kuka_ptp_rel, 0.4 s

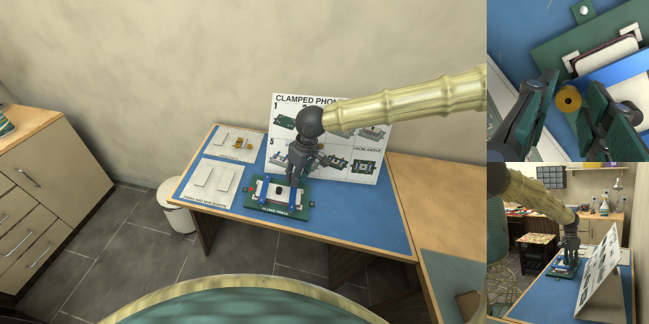R joints 124 45 46 125 -79 -63 -144, 596 -186 68, 0 -1 -100, -54 84 0, 31. Torso joints 552. Base. Head 0 46. Camera 131 -1 622, 70 0 -72, 0 -100 0

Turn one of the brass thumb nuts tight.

PTP_REL {A1 2.12, A2 -1.47, A3 -2.91, A4 -0.09, A5 1.52, A6 2.52, A7 43.38}
GRIP(16.8)
SET_torso({t1 1.1})
